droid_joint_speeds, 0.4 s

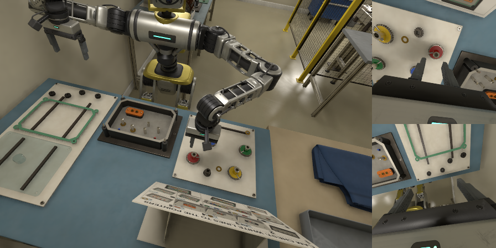R joints 126 79 -90 127 -63 115 -124, 282 -319 258, 0 -5 -100, -5 -100 5, 110. L joints 92 47 -91 92 92 -91 -138, 484 239 102, 0 0 -100, -5 -100 0, 40. Torso joints 403. Base. Camera 873 196 692, -63 -3 -77, -17 98 11

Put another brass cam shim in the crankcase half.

[-0.01, 0.01, -0.01, 0.01, -0.01, -0.01, 0.00, 0.00, -0.13, 0.24, -0.08, -0.43, -0.05, 0.18, -0.65, 0.64, 0.004, 0.000, 0.000, 0.000]
